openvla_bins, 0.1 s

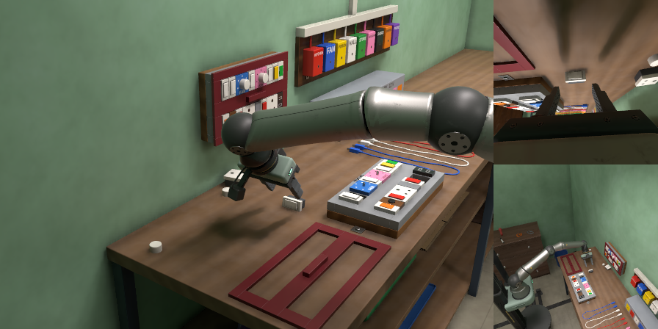R 80 51 1118, 39 48 79, -81 -23 54, 57. Base. Camera 546, -1 -92 -39

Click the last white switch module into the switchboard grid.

128 130 129 128 128 128 133 128 128 128
